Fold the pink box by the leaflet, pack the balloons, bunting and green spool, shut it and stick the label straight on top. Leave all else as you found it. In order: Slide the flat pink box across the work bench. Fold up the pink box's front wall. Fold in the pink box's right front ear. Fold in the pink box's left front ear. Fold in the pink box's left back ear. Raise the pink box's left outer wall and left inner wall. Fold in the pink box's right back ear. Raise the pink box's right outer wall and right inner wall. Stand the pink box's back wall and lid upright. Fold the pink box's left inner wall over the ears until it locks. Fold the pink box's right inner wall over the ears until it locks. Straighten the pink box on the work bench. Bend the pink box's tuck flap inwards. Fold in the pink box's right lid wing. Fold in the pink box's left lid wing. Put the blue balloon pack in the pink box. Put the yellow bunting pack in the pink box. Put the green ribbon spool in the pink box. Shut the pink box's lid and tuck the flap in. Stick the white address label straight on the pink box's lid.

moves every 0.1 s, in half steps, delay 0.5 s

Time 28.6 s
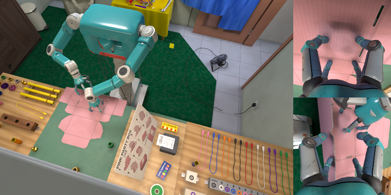C562 R386789421531583454418499443091t500448623i552500623m500552623r454500624e319763495 L406813393500600499577501564086t500550623i549500623m500450623r450500623e470733416

R484516542523506513500t500512497i483500496m500483496r517500495 L506506535
R484516542523506513500t500504499i495500499m500495499r505500499 L502516516i499500500
R484516542523506513500t500499501i503500501m500503501r496500501 L501526506
R485516541523506513500e497490491 L502530501
R487516542523504513500r493500501e490480486 L501532503
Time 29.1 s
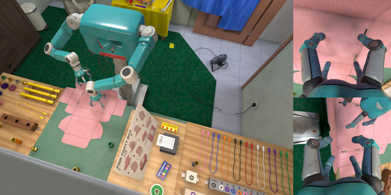C562 R386784435524590463416501446065t500460623i539500623m500539623r463500624e317761495 L409807405500600500577500563100t500556623i558500623m500443623r443500624e476728411

R487516542523504513500i502500500m500502500e485472483 L499530502
R485518541523506513500e485470483 L500522500
R484518535521506511500e487474484
R489512521513504506500e492484490 L501522498
hold
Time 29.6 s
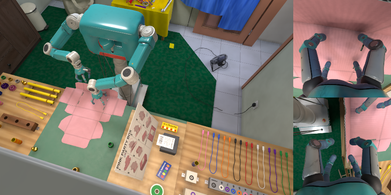C562 R380789447511598482412501452056t500465623i534500623m500534623r467500623e316759493 L410811410500600500577500563099t500556623i556500623m500443623r444500624e477730411

Lr502500501
R499502497500500500500 Li500500501
R498506496500498500500
R487520494500492500500
R478534490500488500500t500496500i504500500m500504500r496500500 Lt500501500m500501500
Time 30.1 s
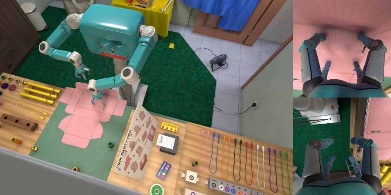C562 R376792457500600499410500456058t500464623i536500623m500536623r464500623e313752490 L410813410500600499577501564099t500556623i556500623m500443623r443500623e476731412

R476536482500482500500 Lr503500501
R478532471500474500500
R478520461500460500500t500496500i504500500m500504500r496500500
R475508457500448500500 Lm500501501
R474508456502442501500i506500501m500503500 Lr503500502
R476510460504440501500i505500501m500503500 Lr504500502
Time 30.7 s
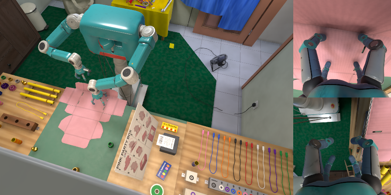C562 R374796456500600500413500452060t500463623i537500623m500537623r463500623e311752492 L410813410500600499577501564099t500556623i556500623m500443623r443500623e476731412

R483504465503438499500i502500500m500503500 Li501500501m500502501
R488502471500436500500t500501500i499500500m500502500
R494502472500436500500i499500500 Lt500499500
R500504474501440498500t500504500i496500500m500496500r504500500
R504504479501448498500t500505500i495500500r505500500 Li501500501
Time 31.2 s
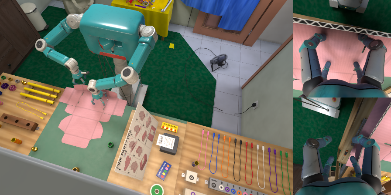C562 R368799447500600499438499422070t500458623i541500623m500541623r458500623e309746489 L410813410500600500577500564100t500557623i556500623m500443623r443500623e476731412

R507502483500456500500i495500500m500495500
R510504485500464500500t500504499i495500499m500495499r505500499 Lr505500501
R509504487500470500500t500511497i485500496m500486497r514500497e508502488
R509502489500474500500t500521493i472500490m500472491r528500490e509504489
R512502493500478500500t500530487i460500479m500461480r539500480 Lr505500502
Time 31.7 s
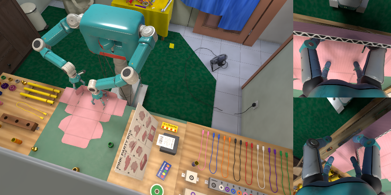C562 R366800439500600500490500400070t500459623i542500623m500542623r458500623e309741484 L410813410500600499577501564099t500556623i556500623m500444623r443500623e476731412

R512502493500480500500t500526487i462500478m500465480r535500480
R512502493500482500500t500514495i478500490m500483492r517500493
R514504493500486500500t500486509i519500512m500520513r481500512 Lm500501500
R519504493501490498500m500524514r481500512 Lt500501500
R522506495501492498500t500485508i525500511m500529513r481500510 Lr505500501
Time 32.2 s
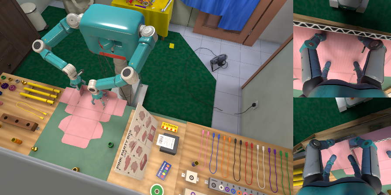C562 R368800436500600500523500403041t500472621i529500621m500527620r473500620e311740480 L410813410499600499577501563099t500556623i556500623m500444623r443500623e476731412

R528506494t500497504i518500511m500510506r496500504
R529506495i515500510m500496500
R518506498500502500500t500504500i505500502m500491498 Lm500501500
R512504500500504500500i496500498m500491496r503500498
R511502502500506500500t500506497i489500495m500488494r508500496
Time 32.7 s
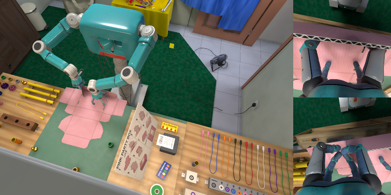C562 R370799435499600500537500407020t500482619i505500613m500516620r485500619e313740477 L410813409500600499577500563098t500555623i556500623m500444623r444500623e476731412

R512502500500508500500t500509495i484500492m500483491r513500493
R512502500500508500500i485500492r512500494
Rt500505497i488500494m500488494
R503496499i491500495m500494497
R501472496t500497501i497500498m500499500r501500499
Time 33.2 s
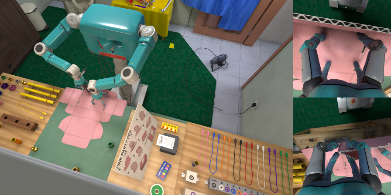C562 R375800435500600500538500408028t500480623i521500623m500522624r480500623e315742475 L410813409500600499577500563099t500556623i556500623m500444623r443500623e476731412

R499446490t500488503i508500501m500510503r491500502 L501518503r506500501
R499428487t500483505i515500503m500517505r484500504 L501490503
R497430486t500490504i512500503m500513504r488500504 L502456501
R496454481501500498500t500487502i515500502m500516502r485500502 L499418497i499500499m500499500r501500500
R496478473t500483501i518500501m500519501r482500501 L502406501500498500500t500496500i498500499m500504500r503500499
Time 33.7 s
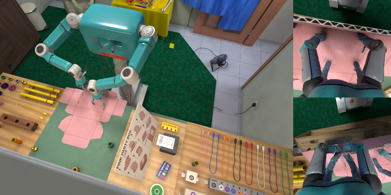C562 R377800435499600500534500406009t500489618i513500620m500511618r487500619e316742474 L410813409500600500577500563099t500557623i556500623m500444623r443500623e476731412

R497494465500498500500t500476500i524500500m500525500r476500500 L506418506500492500500t500488500i490500499m500512500r510500499
R497500460t500476500i525500500m500526500r475500500 L511440512500482500500t500488500i488500500r511500499
R499502461500496500500 L522470524500466500500t500490500i488500500m500512500r512500500
R503504463i511500500 L530494534500454500500t500495500i488500500m500511500r505500500e525500490
R523518469 L534506539501450498500t500496500i494500500m500505500r505500500
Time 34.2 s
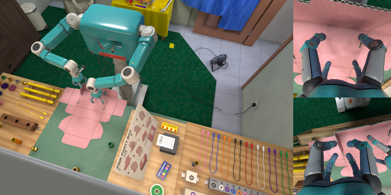C562 R377784431500600500534500406038t500473623i526500623m500525623r474500623e315734470 L410803409500600500577500563099t500557623i557500624m500444623r448500624e478725410

R541530477r498500500 L534508539500448500500t500496500i495500500m500505500r503500500
R538534486 L534508539500446500500t500496500i496500500
R520530494 L534508539500446500500t500495500
R509528501 L533508541501448498500t500493499i490500498m500510498r510500498
R503526502e505518503 L534508539501448498500t500498500i498500500m500501500r501500500
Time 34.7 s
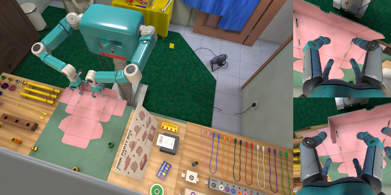C562 R377783421500600500536500407097t500445623i554500623m500555623r446500623e319733465 L414790414500600500560500580072t500543623i543500623m500458623r460500623e483717406

R501524503e504518505 L534508539500446500500
R499522502 L534508539500446500500i503500501r496500501
R499522502 L532508538500448500500
R501524503 L534510539500448500500
R501524503 L534508539500446500500
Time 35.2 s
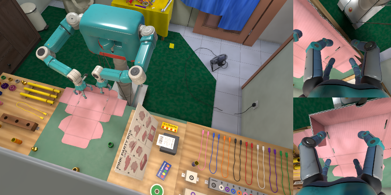C562 R384791417500600500536500407099t500444623i556500623m500556623r444500623e326737461 L423791424500600500516500599060t500537623i536500623m500464623r464500623e490719404

R502524501 L532506535500450500500
R500524500 L520506525500468500500
R499524502
R501524503
R501522503
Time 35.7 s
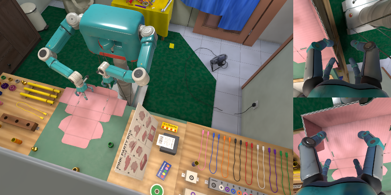C562 R384797417500600500536500407099t500444623i556500623m500556623r444500623e326741462 L432793435500600500467500594059t500537623i536500623m500464623r464500623e495723404

R502522501
R499524502
R499528502
R501532503
R502534501
